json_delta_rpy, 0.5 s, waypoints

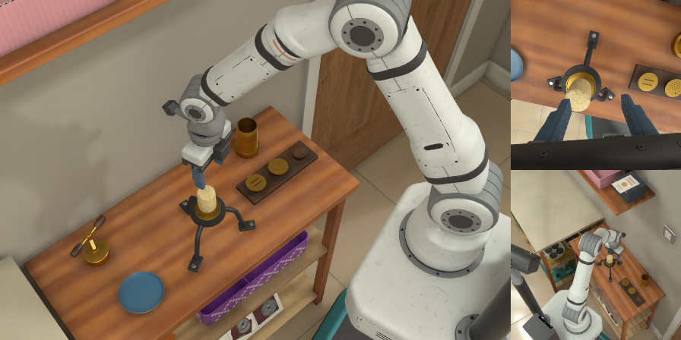R 533 120 205, 1 0 -100, 5 -100 0, 63. Base. Camera 55 685 1221, 32 -49 -81, -84 -55 1

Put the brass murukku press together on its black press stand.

{"arm": {"position": {"x": 43.9, "y": -180.7, "z": -49.2}, "rotation": {"roll": -0.1, "pitch": 0.2, "yaw": 9.9}, "grip": 0.65}, "base": {"forward": -0.3, "left": 0.0, "turn_left": 0.0}}
